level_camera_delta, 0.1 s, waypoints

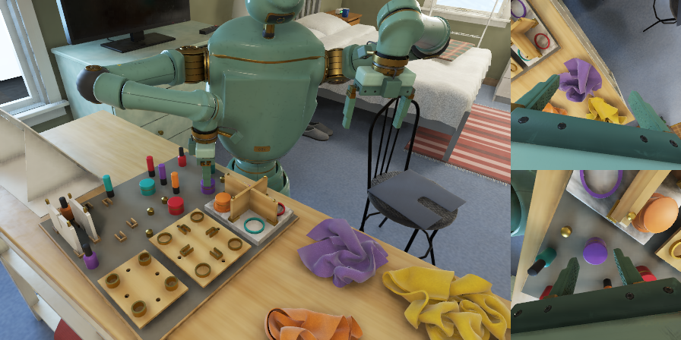R -109 568 761, 0 100 0, 10 0 -100, 56. L 281 340 680, 0 100 0, 99 0 10, 110. Camera 634, 3 58 81, 100 -5 0

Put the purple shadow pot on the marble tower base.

R501507501 L501500500
